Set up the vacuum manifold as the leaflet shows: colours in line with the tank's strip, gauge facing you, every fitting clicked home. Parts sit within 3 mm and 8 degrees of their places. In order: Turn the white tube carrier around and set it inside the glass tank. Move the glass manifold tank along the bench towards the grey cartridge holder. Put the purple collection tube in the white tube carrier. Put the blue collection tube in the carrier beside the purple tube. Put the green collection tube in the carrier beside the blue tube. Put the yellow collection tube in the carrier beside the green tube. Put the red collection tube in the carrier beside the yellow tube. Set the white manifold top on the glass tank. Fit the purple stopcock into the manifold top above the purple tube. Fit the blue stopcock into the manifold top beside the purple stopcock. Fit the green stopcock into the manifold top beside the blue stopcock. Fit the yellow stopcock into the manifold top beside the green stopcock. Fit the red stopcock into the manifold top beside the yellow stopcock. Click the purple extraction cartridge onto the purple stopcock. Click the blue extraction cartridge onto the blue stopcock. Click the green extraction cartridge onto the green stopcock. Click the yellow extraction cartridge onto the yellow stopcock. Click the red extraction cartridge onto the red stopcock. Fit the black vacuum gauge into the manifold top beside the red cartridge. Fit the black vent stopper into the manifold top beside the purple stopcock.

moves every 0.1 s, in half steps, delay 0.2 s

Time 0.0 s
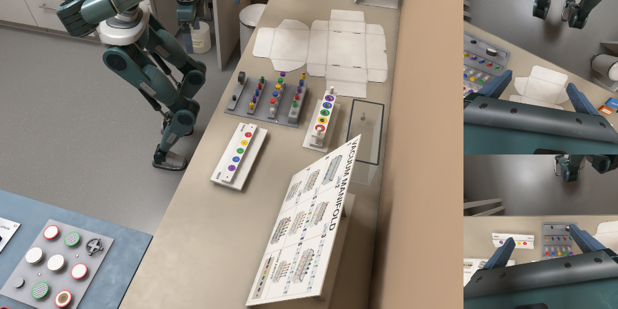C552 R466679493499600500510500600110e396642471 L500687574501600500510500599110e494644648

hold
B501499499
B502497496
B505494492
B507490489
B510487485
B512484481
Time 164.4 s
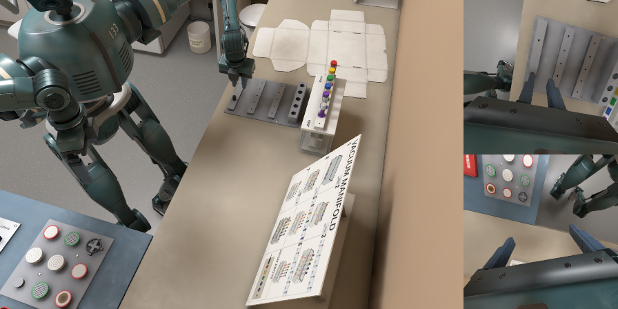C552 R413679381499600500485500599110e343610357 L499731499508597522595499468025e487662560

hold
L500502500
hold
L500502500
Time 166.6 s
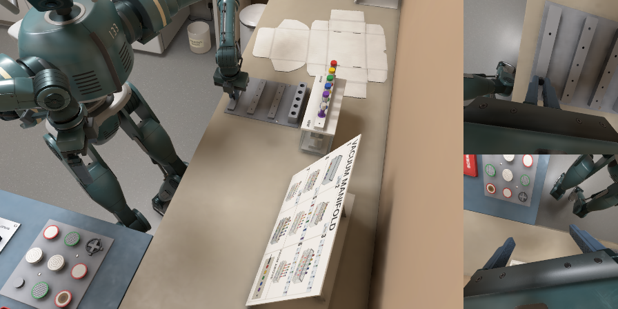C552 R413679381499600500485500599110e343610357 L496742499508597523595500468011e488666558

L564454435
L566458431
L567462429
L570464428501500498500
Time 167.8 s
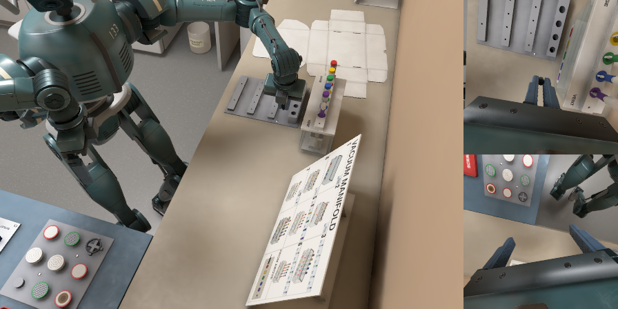C552 R413679381499600500485500599110e343610357 L536716458506597523595501469011e508670515

L579480446
L566488461500500496500
L548494476
L527500488
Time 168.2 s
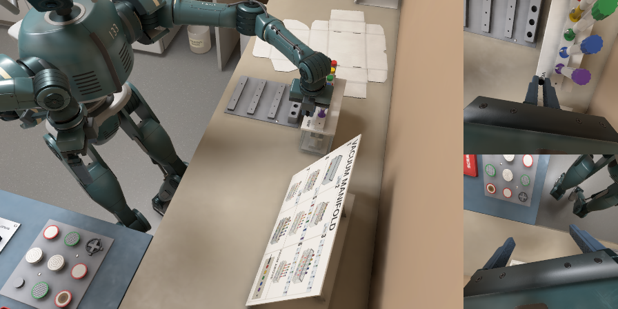C552 R413679381499600500485500599110e343610357 L552710445506597523595502469011e509664495

hold
hold
hold
L502514501
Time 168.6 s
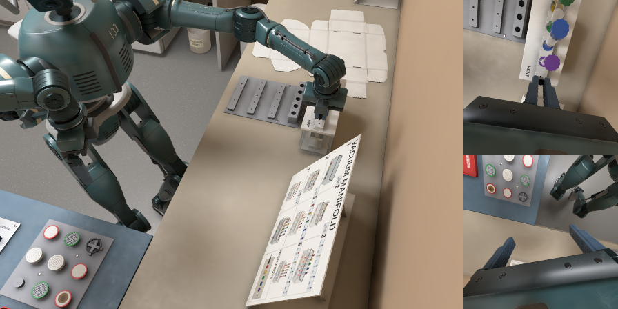C552 R413679381499600500485500599110e343610357 L559709441508597523595500469011e508662487

L502528501
L502530501
L500522500
L500510500
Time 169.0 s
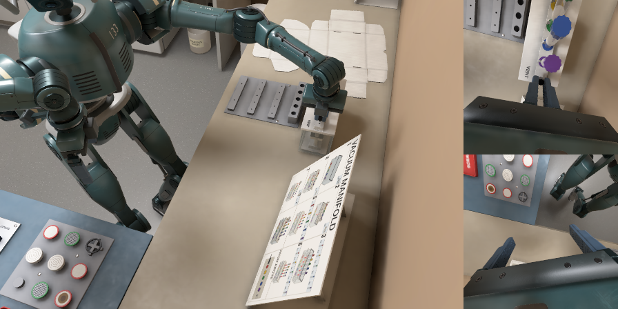C552 R413679381499600500485500599110e343610357 L559712441508597523595500469011e508663487

hold
hold
L500510500
L499518502
L500528504
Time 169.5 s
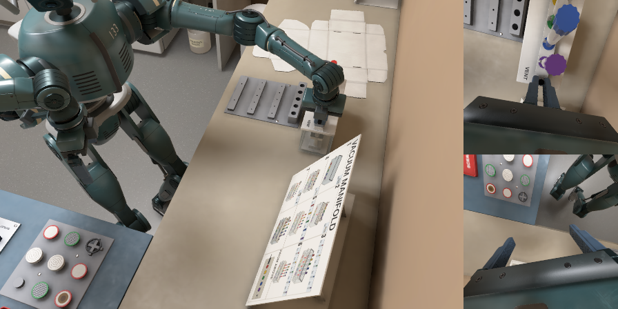C552 R413679381499600500485500599110e343610357 L559715441508597523595500469011e508665487

L500534504501502503500
L500534504
L500534504501500503500
hold
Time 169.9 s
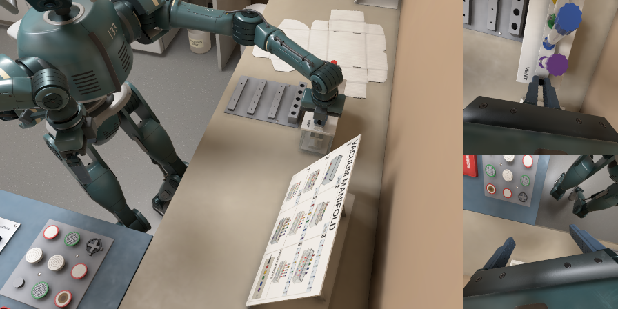C552 R412679381499600500485500599110e343610357 L559715441509597523595499468011e508665487

hold
L501518503
L502504501501500503514
L500500500
hold
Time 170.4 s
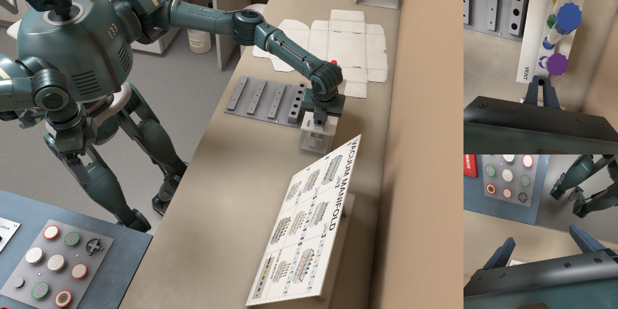C552 R412679381499600500485500599110e343610357 L559715441509597523595499468011e508665487

hold
hold
hold
L500494500
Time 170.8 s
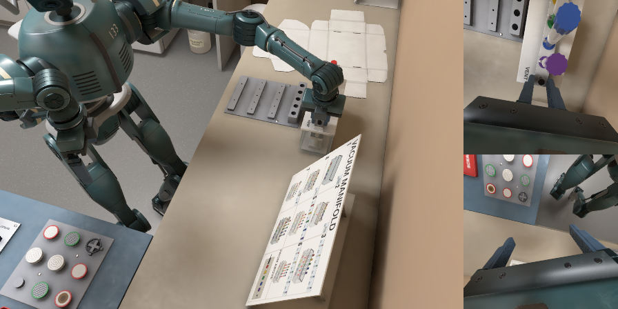C552 R413679381499600500485500599110e343610357 L559715441508597523595500468025e508665487

L500478500
L500460500
L499434502
L496414505499500502500
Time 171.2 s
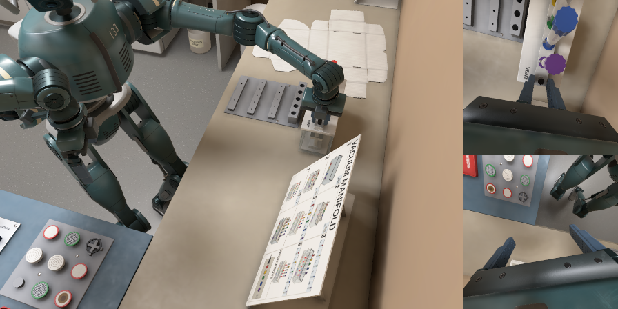C552 R413679381499600500485500599110e343610357 L559713441508597523595500468025e508664487

L491406511497500503500e503450519
Re500500500 L482412520495500502500
L470438533492500503500e510470561
L459472543489500504500e510480586
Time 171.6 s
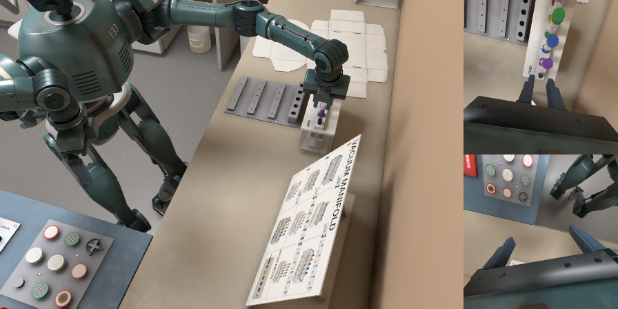C552 R413679381499600500485499599110e344610357 L558697442507597522595500468025e508656488

L449494556487500505500e505482612
L437510566483498508500e494494625
L433516571482498510500
L434516569482500510500
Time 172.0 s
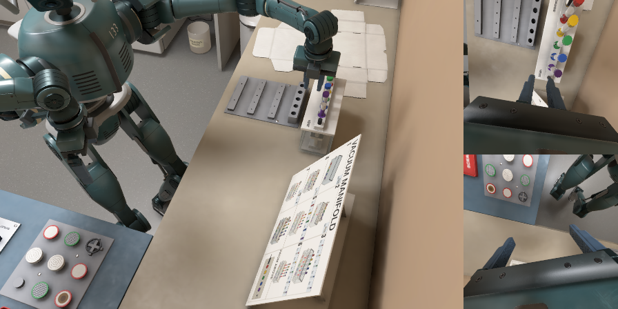C552 R413679381499600500485499599110e343610357 L550688451506599514595499468025e510651506

L448510553486500507500
L464508536491500505500
L481506518
L493504506499500502500
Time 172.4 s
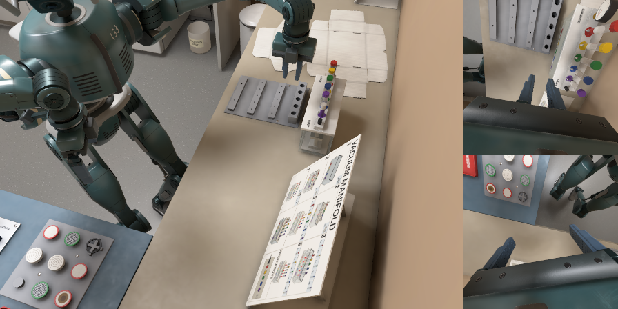C552 R413679381499600500485500599110e343611357 L537691465501600502595500468025e506654529

L500502500499500502500
hold
L500500500
hold
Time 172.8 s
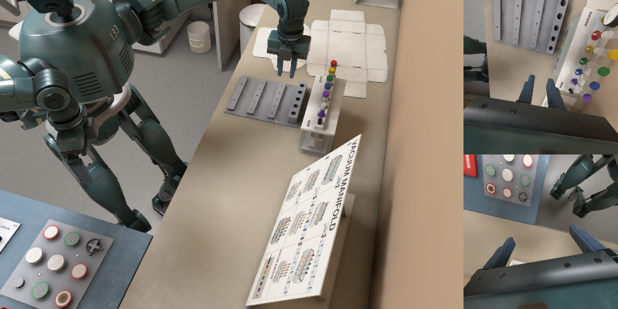C552 R413679381499600500485500599110e343611357 L535691467500600500595500468025e504655533

hold
hold
hold
hold
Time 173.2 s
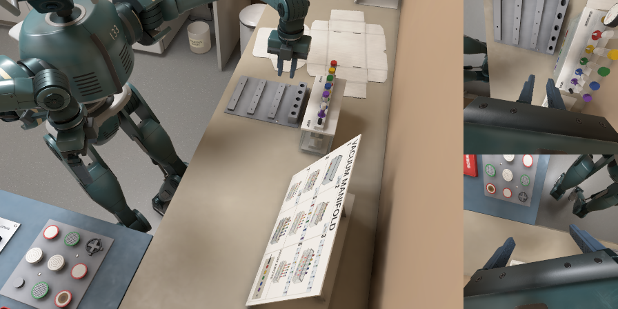C552 R413679381499600500485500599110e343611357 L535691467500600500595500468025e504655533

hold
hold
hold
hold
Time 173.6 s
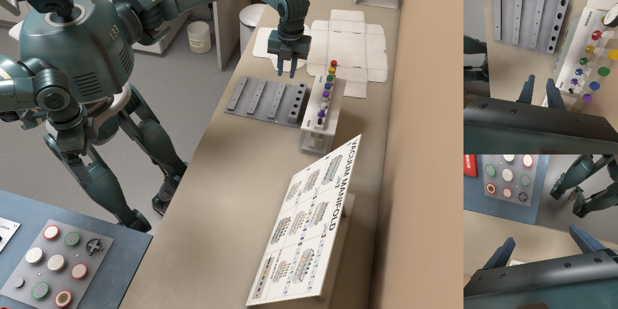C552 R413679381499600500485500599110e343611357 L535691467500600500595500468025e504655533

done
